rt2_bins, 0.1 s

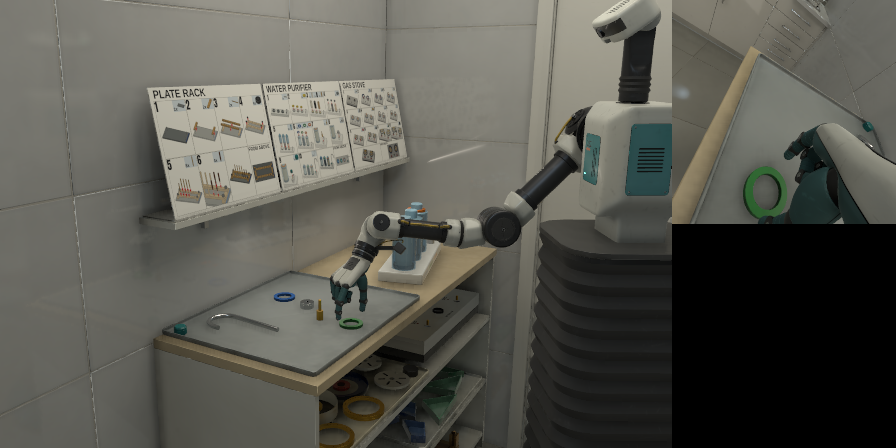R 615 -96 45, 1 0 -100, 71 71 1, 47, tips 15 5 125, 15 90 126, 6 43 74, -10 40 66, -21 40 59. Base. Camera 627 1468 654, 2 -97 -24, -100 -2 0

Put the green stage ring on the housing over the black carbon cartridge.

0 128 127 124 128 128 128 130 128 128 128 128 128 128 128 128 128 128 128 128 128 128 128 128 128 128
